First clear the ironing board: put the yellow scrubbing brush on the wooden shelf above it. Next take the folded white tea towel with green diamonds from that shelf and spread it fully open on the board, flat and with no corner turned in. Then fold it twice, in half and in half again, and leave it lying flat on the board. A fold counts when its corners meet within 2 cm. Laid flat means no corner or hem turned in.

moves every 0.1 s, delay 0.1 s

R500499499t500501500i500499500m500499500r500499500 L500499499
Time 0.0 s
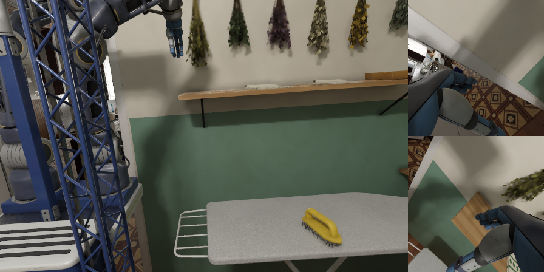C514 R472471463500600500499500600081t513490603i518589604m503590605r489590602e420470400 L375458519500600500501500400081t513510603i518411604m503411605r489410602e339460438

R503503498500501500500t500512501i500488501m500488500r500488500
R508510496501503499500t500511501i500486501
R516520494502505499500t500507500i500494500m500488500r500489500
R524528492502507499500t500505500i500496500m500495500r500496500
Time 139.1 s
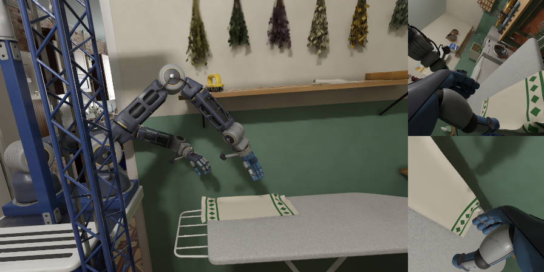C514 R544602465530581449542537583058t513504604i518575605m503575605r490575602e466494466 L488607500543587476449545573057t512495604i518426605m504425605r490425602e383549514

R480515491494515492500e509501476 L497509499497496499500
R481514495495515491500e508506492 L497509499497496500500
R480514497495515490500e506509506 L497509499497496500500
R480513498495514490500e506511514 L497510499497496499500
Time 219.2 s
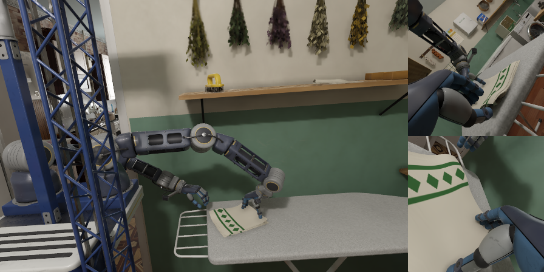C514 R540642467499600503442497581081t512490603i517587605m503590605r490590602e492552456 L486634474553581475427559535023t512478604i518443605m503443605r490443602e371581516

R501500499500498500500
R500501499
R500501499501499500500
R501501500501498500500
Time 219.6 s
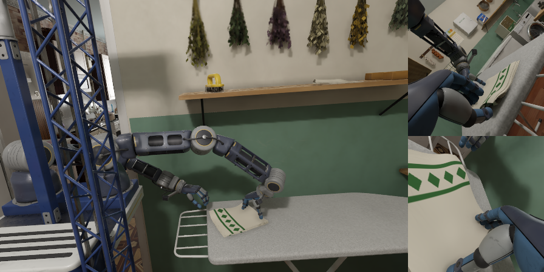C514 R541642467498600503440497580081t512490603i517587605m503590605r490590602e492555455 L486634474553581475427559535023t512478604i518443605m503443605r490443602e371581516

hold
R501500499500499500500m501499500
R501500499500498500500
hold
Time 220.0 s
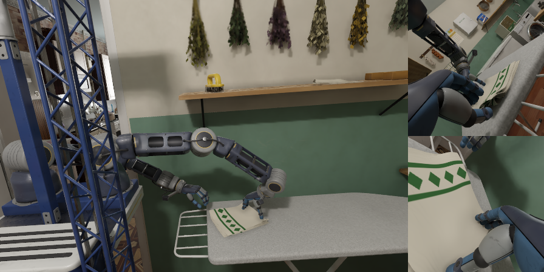C514 R541643467498600503438496579081t513490603i517588605m503590605r490590602e492556455 L486634474553581475427559535023t512478604i518443605m503443605r490443602e371581516

hold
hold
Rt499499499
hold
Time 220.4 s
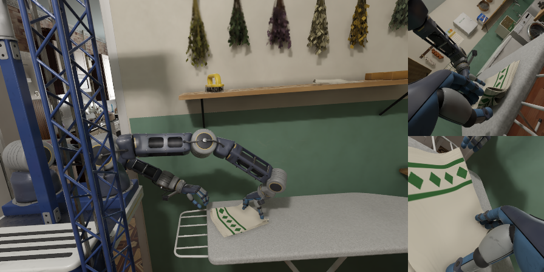C514 R542643467498600503437496578081t513490603i517588605m504590605r490590602e492557455 L486634474553581475427559535023t512478604i518443605m503443605r490443602e371581516

R499500500r499500501
Rm500498501
Rt499501500
Rm499498501
Rt499503501
Rt499504501
Rt499504501r500500499
Rt499505501m500498500
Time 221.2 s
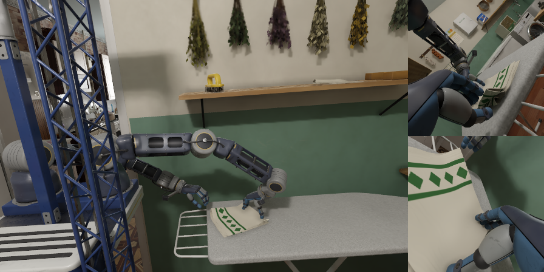C514 R542643467498600503437496578081t513493603i517588605m503590605r489590602e492557455 L486634474553581475427559535023t512478604i518443605m503443605r490443602e371581516

hold
Rt500503500m500498500
Rt500501500
hold
Rr500499500
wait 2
Rt501501500
Rr500500501
hold
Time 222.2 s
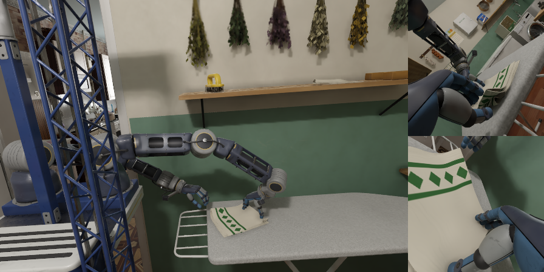C514 R542643467498600503437496578081t513493603i517588605m503590605r489590602e492557455 L486634474553581475427559535023t512478604i518443605m503443605r490443602e371581516

R499500499500501500500
R500500500500503500500
R500500500500504500500
R500500500500504500500
R500500500500504499500
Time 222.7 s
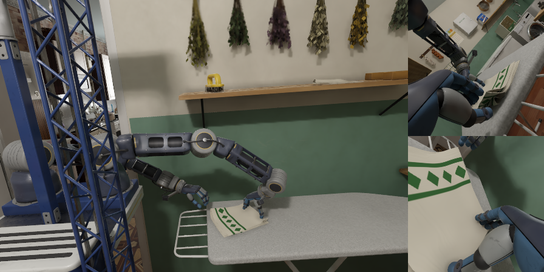C514 R542643468498600503440496580081t513493603i517588605m504589605r489590603e492557455 L486634474553581475427559535023t512478604i518443605m503443605r490443602e371581516

R501500500500504499500r500501499
Rm499499500
hold
Rt502500500
hold
Rm498499501
hold
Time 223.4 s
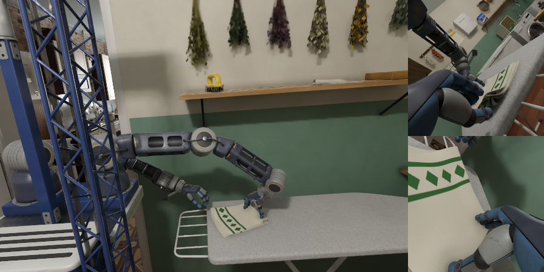C514 R542643468499600504443496582081t513494603i517588605m503590605r490591602e492556455 L486634474553581475427559535023t512478604i518443605m503443605r490443602e371581516

hold
Rr500499500
hold
hold
hold
hold
Rm499499500
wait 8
Rm500499500
R499498499500500500500t501504503i500497501m500496500r500495501
R499494499t500505502i500495500m500495500r500494500
R499490500500501500500i500496500m500495500r500494500
R499485500t499502500m500495500r500495500
R499483499m500496500
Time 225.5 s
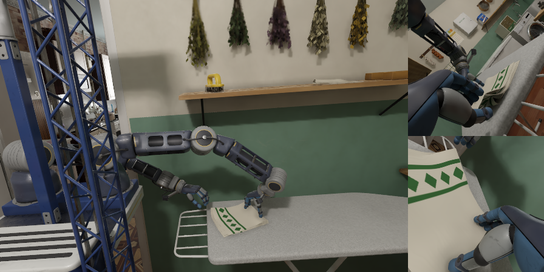C514 R542640468498600504444496583072t513498605i517580607m503584605r490583602e492552456 L486634474553581475427559535023t512478604i518443605m503443605r490443602e371581516

R500482499m500497500
R499484499t500503500i500505499m500499500r500498500
R499489500t501521501i500495501m500494500r500499500
Rt500499500i500502499m500499500r499500500
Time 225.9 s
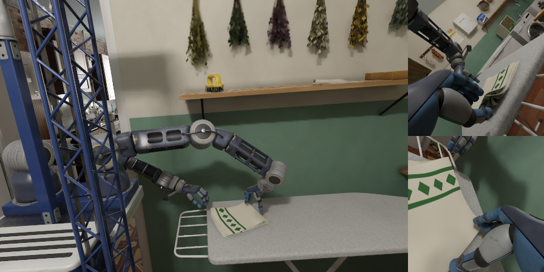C514 R543633468499600504444496583069t513500605i517581607m503581605r490580602e491547457 L486634474553581475427559535023t512478604i518443605m503443605r490443602e371581516

Rt500495499r500501500
hold
R499499498t500502500m500497500r500496500 Lt500502500i500498500m500498500r500497500
R497498494499501500500t500501499i500502499m500498500r500497500 L501499499501501501500
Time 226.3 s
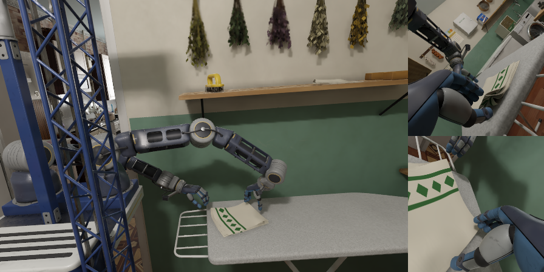C514 R542633468498600504444496583068t513500605i517582606m503580605r490581602e491547457 L486634474553581475427559535023t512478604i518443605m503443605r490443602e371581516

R495497487498501500500t500510500i500490500m500488500r500488500 L505498499502503504500m500498500
R493495478497502500500t500510500m500488500r500488500 L509496498504505507500
R490494469496503501500t500511500i500490500m500488500r500488500 L512496499506506509500
R489493465496504501500t500510500i500491500m500489500r500489500 L514495499506506510500
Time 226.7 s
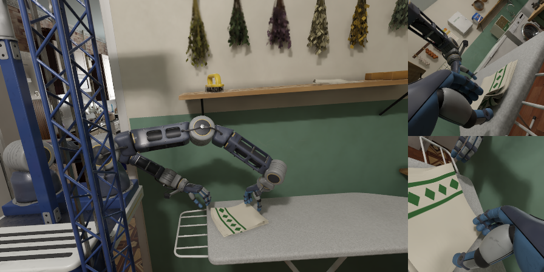C514 R541632463498600501445498584052t513508605i517575606m503570605r490570602e491544456 L488634474547585475425553540026t512480604i518441605m503441605r490440602e377572516

R489493464496504500500t500509500i500491500m500495500r500495500 L515494499507507510500
R488493463496503500500t500503500i500489500m500496500r500496500 L515494499507507510500
R488493464496503501500t500503500i500493500m500498500r500498500 L515495499507507511500
R489494469496503501500t500508498i500494498m500497499 L512497499506506510500
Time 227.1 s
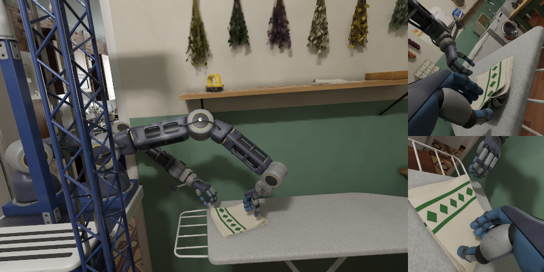C514 R536629445498600494450504587031t513518605i517562606m503560605r490561602e491537452 L495632474529594480423535553026t512480604i518441605m503441605r490440602e399549502

R490496474497503500500t502522494i500489497m500493498 L510497498505505507500
R490498480t500499500i501500500m499500500 L506500498503503504500
R490499485t499493501m500502501 L504502498
R490500488 L503505498
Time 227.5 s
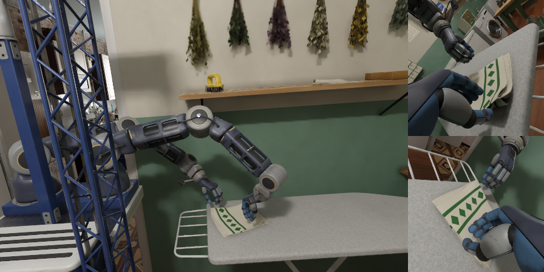C514 R533628435497600491454507588012t514530602i517554604m503556604r490560602e491534450 L499632474519597484424525560026t512480604i518441605m503441605r490440602e406546494

R490501488i500502500 L503506498
R490501488 L502506498
R489501488 L502506498
R489501488 L502506497
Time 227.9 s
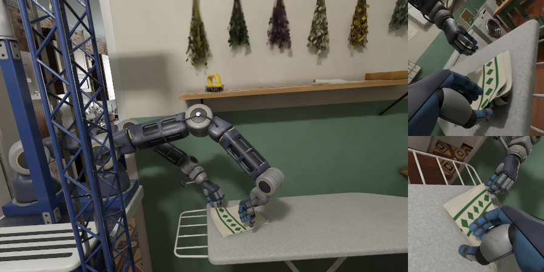C514 R529629430497600491453507588027t512520604i518559605m503559605r490560602e491533448 L500634474519597484424525560026t512480604i518441605m503441605r490440602e407549493

R490501489 L502507496
R493501492 L502507496
R495500494 L503506496
R496500495 L503506495
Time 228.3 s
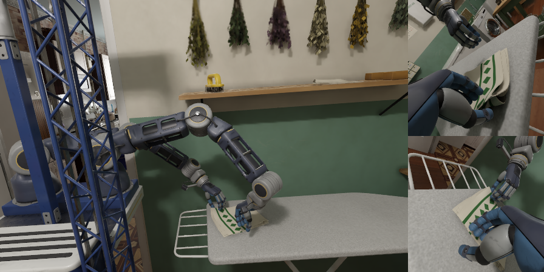C514 R525630426497600491453507588027t512520604i518559605m503559605r490560602e491532447 L502638473519597484424525560026t512480604i518441605m503441605r490440602e409553491

R496500496e500498496 L502507494
R496500496 L503506495
R496499496 L503506495
L501504496
